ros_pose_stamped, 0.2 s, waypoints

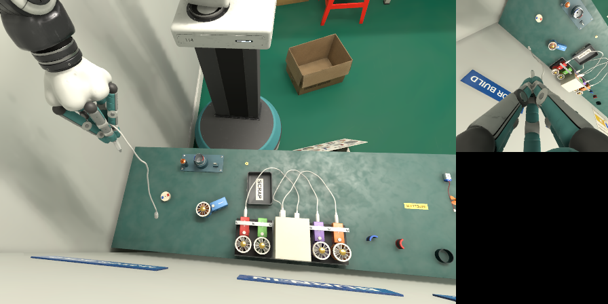R 603 -69 1284, 32 2 -95, 14 99 7, 0, tips 0 -7 150, 9 -3 151, 6 7 151, -4 6 151, -10 -3 152. Base. Camera 775 255 1681, -36 -18 -92, -16 98 -13
pose: {position: {x: 0.6033, y: -0.0689, z: 1.2838}, orientation: {x: 0.074, y: 0.984, z: 0.023, w: 0.159}}
gripper: {position: 0.0000}
thumb: {thumb_x: 0.0000, thumb_y: -0.0068, thumb_z: 0.1503}
index: {index_x: 0.0092, index_y: -0.0027, index_z: 0.1514}
middle: {middle_x: 0.0063, middle_y: 0.0072, middle_z: 0.1513}
ring: {ring_x: -0.0039, ring_y: 0.0064, ring_z: 0.1506}
little: {little_x: -0.0097, little_y: -0.0026, little_z: 0.1517}
base: {forward: 0.0000, left: 0.0000, turn_left: 0.000}

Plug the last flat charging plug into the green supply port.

pose: {position: {x: 0.5953, y: -0.0177, z: 1.2848}, orientation: {x: 0.007, y: 0.989, z: -0.010, w: 0.150}}
gripper: {position: 0.0077}
thumb: {thumb_x: 0.0000, thumb_y: 0.0084, thumb_z: 0.1423}
index: {index_x: -0.0119, index_y: 0.0043, index_z: 0.1403}
middle: {middle_x: -0.0077, middle_y: -0.0108, middle_z: 0.1403}
ring: {ring_x: 0.0081, ring_y: -0.0105, ring_z: 0.1406}
little: {little_x: 0.0124, little_y: 0.0035, little_z: 0.1405}
base: {forward: -0.0002, left: -0.0001, turn_left: 0.000}
